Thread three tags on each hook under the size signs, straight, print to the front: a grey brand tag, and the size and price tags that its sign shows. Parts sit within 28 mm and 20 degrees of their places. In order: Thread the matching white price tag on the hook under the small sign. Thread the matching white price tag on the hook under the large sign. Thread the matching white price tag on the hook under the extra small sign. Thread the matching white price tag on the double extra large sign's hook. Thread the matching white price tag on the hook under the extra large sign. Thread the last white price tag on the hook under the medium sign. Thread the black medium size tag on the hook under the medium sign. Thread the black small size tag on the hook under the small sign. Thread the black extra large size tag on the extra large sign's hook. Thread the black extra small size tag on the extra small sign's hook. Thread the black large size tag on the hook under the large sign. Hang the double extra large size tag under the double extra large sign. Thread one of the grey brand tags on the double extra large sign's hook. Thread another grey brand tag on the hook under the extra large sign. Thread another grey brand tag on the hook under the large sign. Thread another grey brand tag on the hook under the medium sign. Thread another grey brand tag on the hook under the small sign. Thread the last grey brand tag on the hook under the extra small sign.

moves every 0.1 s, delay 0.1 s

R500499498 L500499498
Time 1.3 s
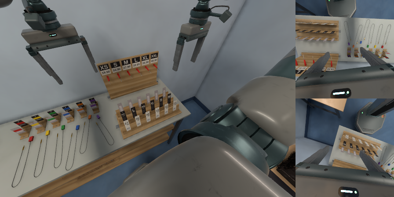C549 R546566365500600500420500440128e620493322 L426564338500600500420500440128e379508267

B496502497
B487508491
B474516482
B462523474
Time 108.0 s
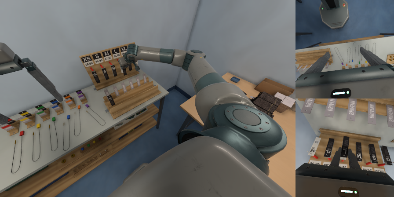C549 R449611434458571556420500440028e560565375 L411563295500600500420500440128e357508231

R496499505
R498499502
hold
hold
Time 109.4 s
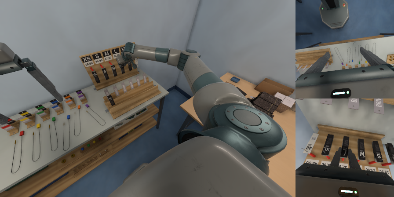C549 R445611440458571557420500440028e554565376 L411563295500600500420500440128e357508231

hold
hold
R501498497
R507498490
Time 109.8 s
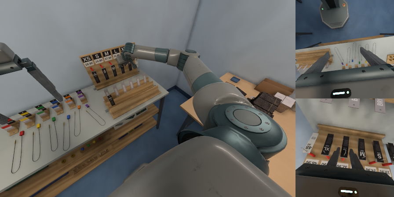C549 R444611440458571557420500440040e554565376 L411563295500600500420500440128e357508231

R515498480500500500505
R523498467
R528499456
R520502446498500499500
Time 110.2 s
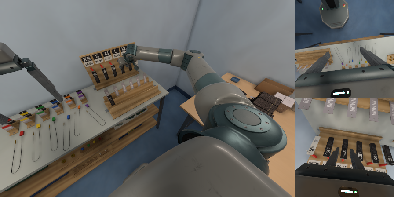C549 R451611431458570557420500440045e562566374 L411563295500600500420500440128e357508231

R509506439496500498500
R494510435495500496500
R485512434494500495500
R480513434494500495500
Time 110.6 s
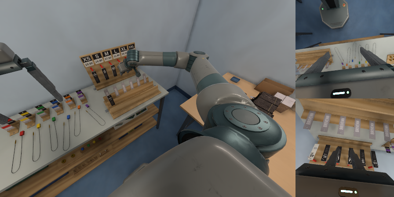C549 R452613414460573555420500441045e565566374 L411563295500600500420500440128e357508231

R479513434494500495500
R479513434494500496500
R479513435494500496500
R479513435494500495500
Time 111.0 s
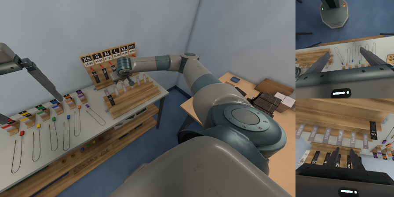C549 R445618392464579550419500441045e554569375 L411563295500600500420500440128e357508231

R479513436494500495500
R481511441494500496500
R484509450495500497500
R488506462496500497500
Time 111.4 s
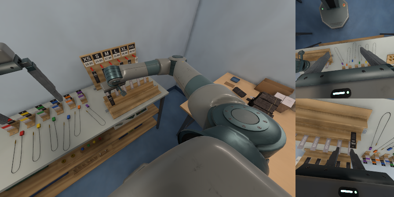C549 R438622370468584544419500441045e537573374 L411563295500600500420500440128e357508231

R492505473
R496502484
hold
hold
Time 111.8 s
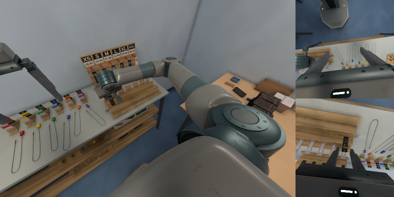C549 R436624363470586542419500441045e531574373 L411563295500600500420500440128e357508231

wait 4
R501500500
hold
R501500500
hold
hold
R498507504500500500497
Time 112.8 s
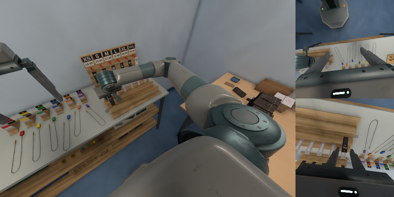C549 R436624363470586542419500441045e531574373 L411563295500600500420500440128e357508231

R495515508500500500495
R493522511
R492524511
R493520509
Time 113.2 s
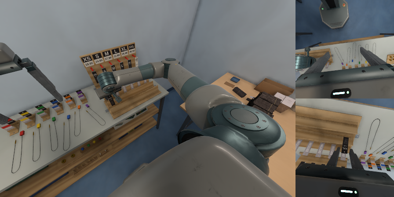C549 R434628365470586542419500441040e531576373 L411563295500600500420500440128e357508231

R495513506
R498507503
hold
hold
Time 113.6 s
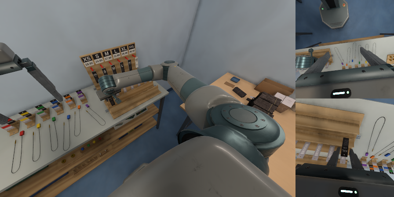C549 R432634368470586542419500441040e531579372 L411563295500600500420500440128e357508231

R501499500500500500485
hold
hold
hold
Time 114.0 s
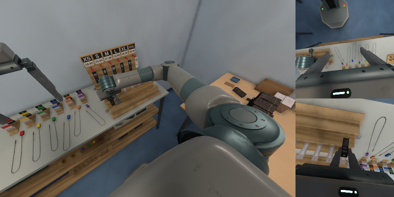C549 R432634368470586542419500441028e531579372 L411563295500600500420500440128e357508231

R500497499
R499487501500500500497
R497475503
R495459507
R493447510
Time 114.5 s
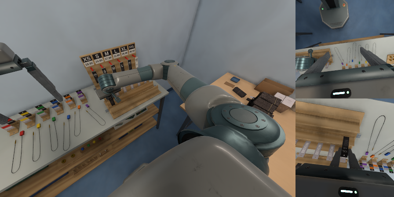C549 R431630369470586542420500441028e530575373 L411563295500600500420500440128e357508231

R492438512
R494436514
R505443523501500501500
R518455533502500502500
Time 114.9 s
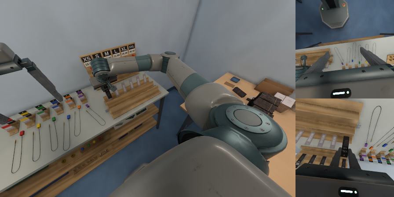C549 R429610374470586542420500441028e529563375 L411563295500600500420500440128e357508231

R533472543504500503500
R543487547504500503500
R548496549505500503500
R549500550504500503500
